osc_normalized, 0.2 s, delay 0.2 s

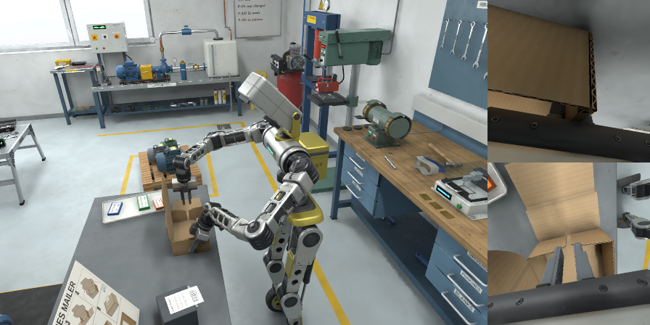R 490 -123 107, 0 0 -100, -100 4 0, 18. L 500 118 25, 49 -2 -87, 3 100 0, 9. Base. Camera 517 1271 1007, -19 -87 -46, -97 23 -3

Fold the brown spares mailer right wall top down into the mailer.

[0.002, -0.086, 0.022, 0.026, 0.038, -0.225, 1.00, 0.000, 0.000, 0.000, 0.000, 0.000, 0.000, 0.87, 0.000, 0.000, 0.000]
